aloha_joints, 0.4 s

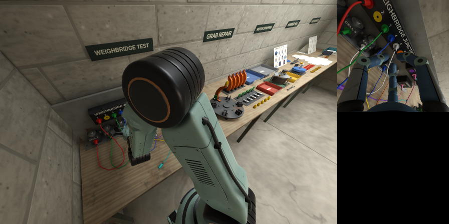R joints -29 23 138 35 -66 50, 517 143 1085, 97 -6 -24, 7 -88 48, 21, tips 0 -19 146, 16 9 146, -16 9 147. Torso joints 310. Base. Camera 39 167 1567, 62 -38 -69, -52 -85 0
[-0.500, 0.404, 2.417, 0.609, -1.146, 0.880, 0.15, 0.000, -0.019, 0.146, 0.016, 0.009, 0.146, -0.016, 0.009, 0.147, 0.310, 0.000, 0.000, 0.000]

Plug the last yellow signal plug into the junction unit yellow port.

[-0.591, 0.348, 2.435, 1.046, -1.100, 0.771, 0.15, 0.000, -0.019, 0.146, 0.015, 0.009, 0.147, -0.016, 0.009, 0.147, 0.310, 0.000, 0.000, 0.000]
